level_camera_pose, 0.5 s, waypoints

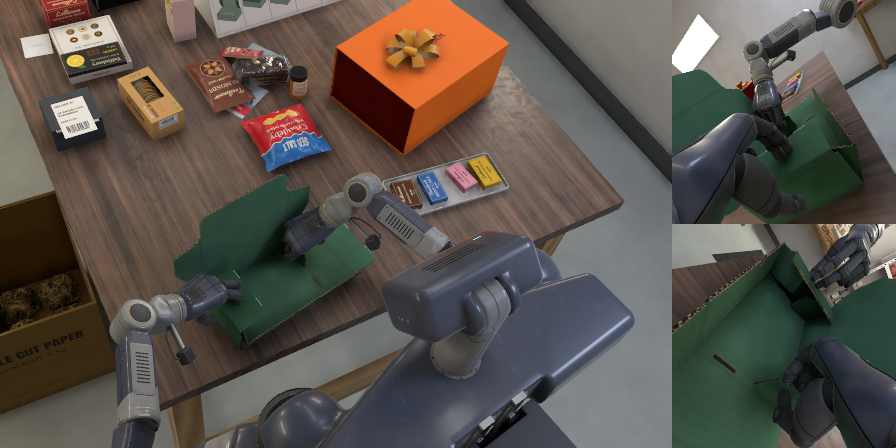R 58 1464 928, -21 96 20, -80 -4 -60, 0, tips 16 37 105, 19 51 107, 6 45 61, -10 43 56, -22 42 51. L -84 1413 757, 32 90 28, -68 43 -59, 50, tips 12 -7 125, 24 -72 126, 6 -72 125, -10 -40 66, -22 -39 60. Base. Camera 1496, 8 82 57, 100 -10 0
R515866482479596520420496440000t500500500i500500500m500500500r500500500l500500500 L479853439532590528432543441050t500500500i500500500m500500500r500500500l500500500 B500500500

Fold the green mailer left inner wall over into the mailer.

R515869482480596519421496439000t504523486i505479482m500499501 L479857439530592526431539440080t496531493i500501500m500499502r500500501l501500500
